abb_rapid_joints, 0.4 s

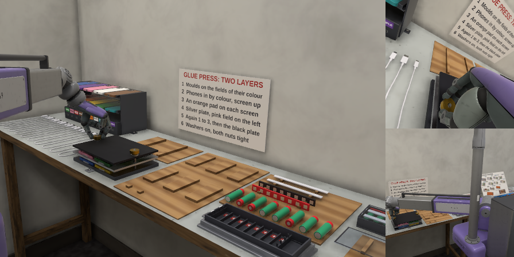R joints -46 86 244 -36 -75 78, 657 494 876, 0 1 -100, 91 -42 0, 19, tips 15 31 121, 24 62 122, 4 67 123, -8 28 65, -17 31 57. Torso joints 633. Base. Camera 0 -559 1237, 71 65 -27, 68 -74 2
MoveAbsJ [-46.3,85.6,243.9,-35.9,-74.6,77.5], vmax, fine, tool0;
g_MoveTo 18.6;
Set_thumb [15.4,30.9,121.4];
Set_index [23.7,62.0,121.9];
Set_middle [4.3,67.0,123.0];
Set_ring [-8.2,28.2,64.8];
Set_little [-17.1,31.4,56.6];
Set_torso [633.0];
Set_base [0.0,0.0,0.0];

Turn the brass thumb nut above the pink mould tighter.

MoveAbsJ [-46.8,85.8,259.1,-36.9,-80.5,84.0], vmax, fine, tool0;
g_MoveTo 3.5;
Set_thumb [23.2,63.7,105.2];
Set_index [21.7,48.7,117.8];
Set_middle [5.3,45.3,113.1];
Set_ring [-8.2,29.2,62.8];
Set_little [-16.4,30.9,58.0];
